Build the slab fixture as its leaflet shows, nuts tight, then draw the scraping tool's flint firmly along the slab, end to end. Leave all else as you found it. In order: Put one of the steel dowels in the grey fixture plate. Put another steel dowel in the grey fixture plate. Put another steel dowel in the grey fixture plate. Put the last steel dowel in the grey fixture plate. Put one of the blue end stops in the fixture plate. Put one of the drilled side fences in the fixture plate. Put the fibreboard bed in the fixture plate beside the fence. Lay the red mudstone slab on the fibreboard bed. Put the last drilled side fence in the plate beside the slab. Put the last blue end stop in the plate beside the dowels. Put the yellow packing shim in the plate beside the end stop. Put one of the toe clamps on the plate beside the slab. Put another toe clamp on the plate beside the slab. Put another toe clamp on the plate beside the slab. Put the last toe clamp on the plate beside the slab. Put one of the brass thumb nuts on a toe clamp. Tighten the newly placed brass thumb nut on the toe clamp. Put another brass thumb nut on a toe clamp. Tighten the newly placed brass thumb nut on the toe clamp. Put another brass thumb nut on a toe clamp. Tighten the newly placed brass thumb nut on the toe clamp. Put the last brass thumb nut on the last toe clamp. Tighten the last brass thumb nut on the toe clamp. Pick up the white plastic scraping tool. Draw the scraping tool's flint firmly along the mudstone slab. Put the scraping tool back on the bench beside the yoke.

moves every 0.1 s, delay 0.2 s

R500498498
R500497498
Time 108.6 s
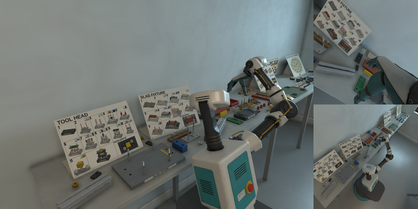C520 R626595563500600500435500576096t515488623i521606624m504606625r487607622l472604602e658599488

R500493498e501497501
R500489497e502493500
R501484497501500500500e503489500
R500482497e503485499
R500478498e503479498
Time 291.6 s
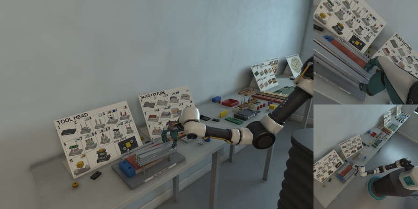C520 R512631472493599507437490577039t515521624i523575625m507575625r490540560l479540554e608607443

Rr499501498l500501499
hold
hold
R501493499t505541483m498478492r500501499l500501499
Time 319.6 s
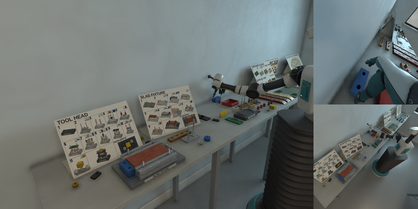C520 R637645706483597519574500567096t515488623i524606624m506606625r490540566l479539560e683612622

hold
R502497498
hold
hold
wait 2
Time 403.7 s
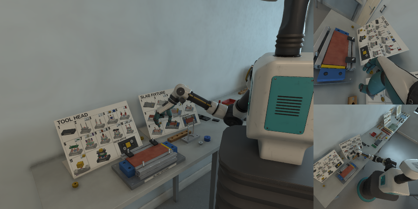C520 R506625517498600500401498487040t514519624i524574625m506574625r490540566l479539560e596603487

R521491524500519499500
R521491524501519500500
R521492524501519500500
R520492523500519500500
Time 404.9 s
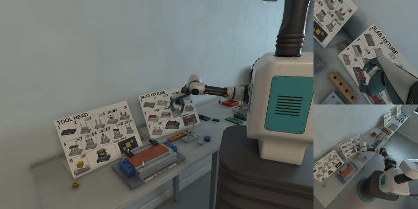C520 R529616548498600501421498561040t514519624i524574625m506574625r490540566l479539560e625581505

hold
hold
R499499499 B499499500
B494496500
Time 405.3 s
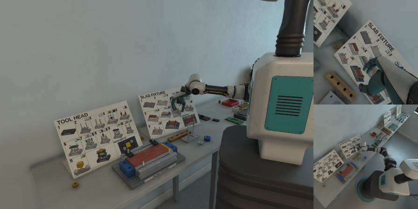C520 R530616549499600501423499564040t514519624i524574625m506574625r490540566l479539560e625579506

B486492500
B477487500
B470483500
B466480500
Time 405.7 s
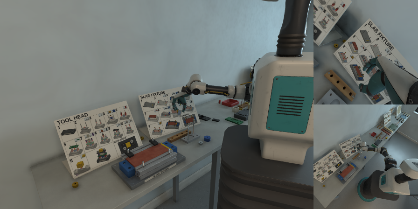C520 R533616550500600501423499564040t514519624i524574625m506574625r490540566l479539560e628579506

B465479499
B467481499
B471483500
B478487500
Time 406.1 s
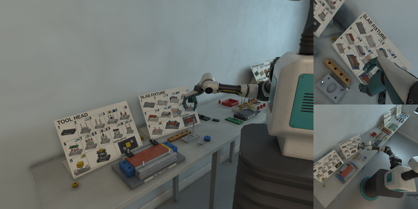C520 R552616553499600501423499564040t514519624i524574625m506574625r490540566l479539560e644579509

B486492500
hold
hold
hold
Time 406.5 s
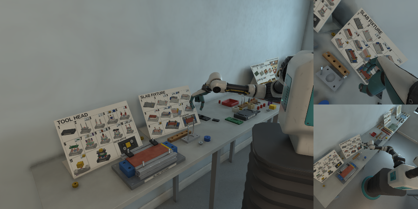C520 R561616554499600501423498564040t514519624i524574625m506574625r490540566l479539560e654580510

hold
hold
hold
hold
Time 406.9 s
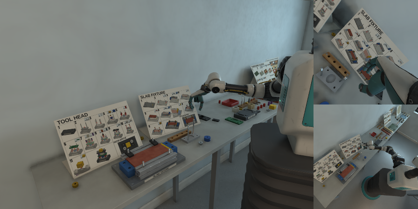C520 R559616554499600501423499564040t514519624i524574625m506574625r490540566l479539560e654580510

hold
hold
R507504507500508500500
R517509514500516500500
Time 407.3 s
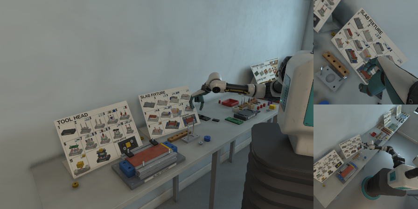C520 R560616554499600501423499564040t514519624i524574625m506574625r490540566l479539560e655579510

R523513519500520500500
R523512519500520500500
R523512519501520500500
R522512518501520500500
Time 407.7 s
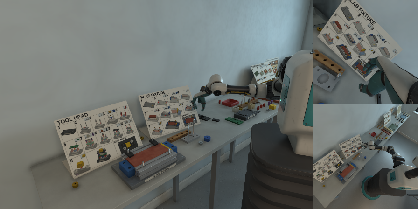C520 R566620560499600501438499578040t514519624i524574625m506574625r490540566l479539560e657578510

R522513518500520499500
R522513519500520499500
R522512519500520500500
R522512519501520500500
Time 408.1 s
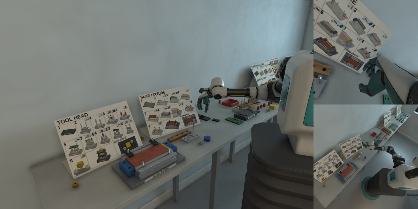C520 R576626569500600501465499594040t514519624i524574625m506574625r490540566l479539560e657581508

R521512518501520500500
R521512518501520500500
R522512518500521500500
R523512519500521499500
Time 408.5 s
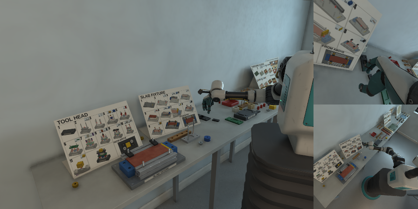C520 R583631577500600502488498599040t514519624i524574625m506574625r490540566l479539560e656584507

R522512519500520499500
R522512519501520499500
R522512518501520500500
R522513518501521500500
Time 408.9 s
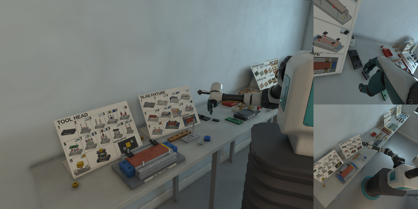C520 R592637585500600501516499599040t514519624i524574625m506574625r490540566l479539560e650588505

R523512519501520500500
R521513518500519500500
R519515516500517499500
R515518512500514499500
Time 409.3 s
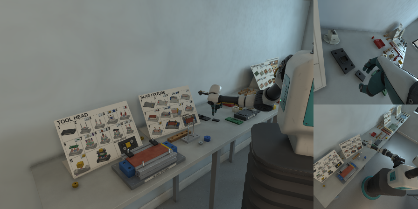C520 R600642593500600501543499590040t514519624i524574625m506574625r490540566l479539560e641590505

R509512506501508499500
R503504501501503500500
hold
hold
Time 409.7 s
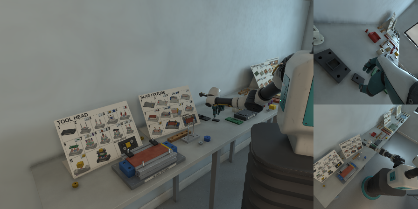C520 R605649598501600501557499582040t514519624i524574625m506574625r490540566l479539560e630590505

R501509498501501500500
R501520498
R501525497
R501518498
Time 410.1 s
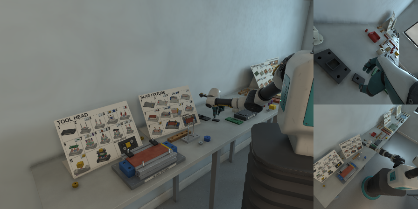C520 R606651598501600502558498582040t514519624i524574625m506574625r490540566l479539560e629590505

R501510497
R501501498501501500500
hold
hold
